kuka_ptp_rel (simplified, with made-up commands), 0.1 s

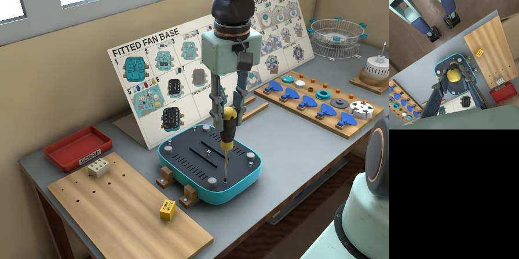R joints 59 6 55 125 -7 51 -161, 379 -37 1029, 0 0 -100, 32 95 0, 31. Torso joints 371. Base. Camera -25 461 1469, 57 -57 -59, -71 -70 -1

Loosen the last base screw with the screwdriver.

PTP_REL {A1 -1.40, A2 -0.09, A3 -1.51, A4 -0.17, A5 0.18, A6 0.18, A7 10.93}
GRIP(21.8)
